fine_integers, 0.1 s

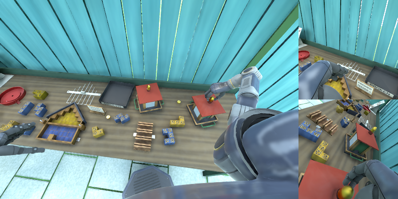R 413 -554 1022, 0 0 -100, 42 91 0, 31, tips 15 24 124, 24 70 126, 6 70 126, -10 40 66, -21 39 59. L 368 342 1207, 35 -59 -73, -92 -37 -14, 96, tips 15 12 123, 21 -106 124, 4 -106 125, -13 -107 122, -28 -104 102. Base. Head -18 54. Camera 103 -24 1652, 55 -17 -81, -30 -95 0
41307,-55357,102172,-6832,-30661,-37,3117,1477,2370,12422,2356,6981,12555,629,6994,12558,-975,4023,6603,-2099,3947,5924,36822,34171,120718,21776,-15596,9651,9600,1503,1196,12309,2111,-10564,12424,398,-10617,12530,-1256,-10691,12154,-2816,-10436,10223,0,0,0,-3064,9495

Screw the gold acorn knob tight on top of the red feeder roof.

41251,-55282,102114,-6516,-30717,-67,3105,1466,2308,12424,2384,6953,12549,633,7037,12557,-979,4026,6620,-2074,3942,5915,36780,34186,120723,21764,-15582,9660,9600,1501,1195,12310,2111,-10563,12425,398,-10616,12531,-1257,-10690,12154,-2816,-10435,10223,2,-6,1,-3046,9496
